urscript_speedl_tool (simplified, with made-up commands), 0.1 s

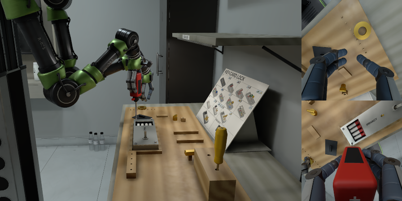R -68 262 1144, 2 100 -2, -38 -1 -93, 35, tips 0 -24 144, 12 30 146, -12 27 146. L -26 369 1374, 0 100 1, 61 0 79, 21, tips 0 20 145, 12 -19 146, -12 -19 146. Base. Camera 465, 0 27 96, 100 0 0

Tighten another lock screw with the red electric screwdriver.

right: speedl(in_tool([0.000, 0.000, 0.000, 0.00, 0.00, 0.00]), a=5)
right: rq_move(214)
right: set_thumb([0.000, 0.000, 0.000])
right: set_index([0.000, 0.000, 0.000])
right: set_middle([0.000, 0.000, 0.000])
left: speedl(in_tool([0.000, 0.000, 0.000, 0.00, 0.00, 0.00]), a=5)
left: rq_move(212)
left: set_thumb([0.000, 0.000, 0.000])
left: set_index([0.000, 0.000, 0.000])
left: set_middle([0.000, 0.000, 0.000])
set_base([0.000, 0.000, 0.00])
